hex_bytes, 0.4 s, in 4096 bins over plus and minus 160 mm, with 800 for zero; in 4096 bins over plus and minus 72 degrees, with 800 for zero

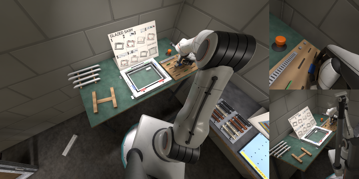R 423 678 637, 0 100 1, 86 0 50, 30, tips 23 31 157, 23 102 158, 9 62 105, -14 57 94, -30 55 85. Base. Camera 698, 0 87 48, 100 0 0

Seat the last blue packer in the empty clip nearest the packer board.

7FA80784B7FC8057FDC818007FF7F2800800800800800800800800800800800800800800800
